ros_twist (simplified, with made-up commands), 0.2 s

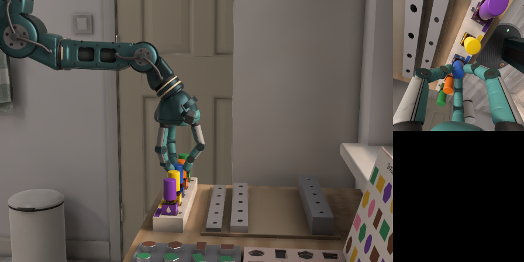R 404 -200 101, 0 0 -100, -77 64 0, 23, tips 0 -20 153, 18 10 153, -16 9 153. Base. Camera -171 -1321 422, 48 86 -19, 87 -49 0

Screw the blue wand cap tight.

twist: {linear: {x: 0.000, y: 0.000, z: 0.000}, angular: {x: 0.00, y: 0.00, z: -0.90}}
gripper: {position: 0.007}
thumb: {thumb_x: 0.000, thumb_y: 0.029, thumb_z: -0.020}
index: {index_x: -0.045, index_y: -0.028, index_z: -0.032}
middle: {middle_x: 0.044, middle_y: -0.024, middle_z: -0.036}
cmd_vel: {linear: {x: 0.000, y: 0.000}, angular: {z: 0.00}}
